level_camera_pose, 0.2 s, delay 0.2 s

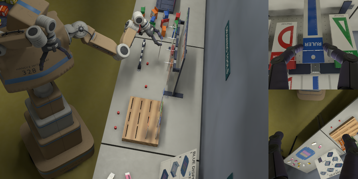R -304 1192 979, 5 100 -8, 84 0 55, 126, tips 0 -74 146, 0 74 147. L 284 1502 1461, 70 70 -12, 16 0 99, 41, tips 0 28 146, 0 -29 147. Base. Camera 1729, 6 82 57, 100 -7 0
R424798495505600492584500555126t500500500i500500500 L571875615570570488516500599041t500500500i500500500 B500500500

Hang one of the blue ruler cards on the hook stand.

L571875616570570489516500599026t500489497i500516496
